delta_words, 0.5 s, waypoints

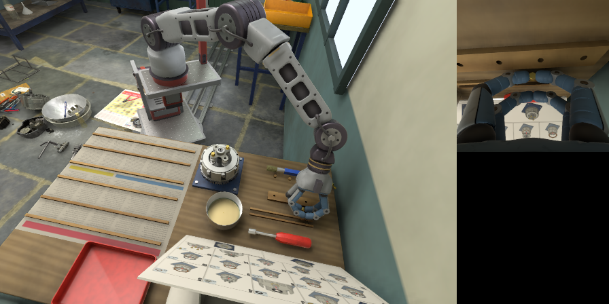R 258 610 271, -11 86 -50, 98 -1 -22, 7, tips 18 -11 130, 18 11 130, -18 7 130, -18 -6 130. Camera 626, 4 77 64, 100 -5 0

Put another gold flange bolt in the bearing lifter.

R left 57 up 74 away 37 tipaway 1 cw 23 tipright 25 close 7t500501500i500497498m500497499r500503498
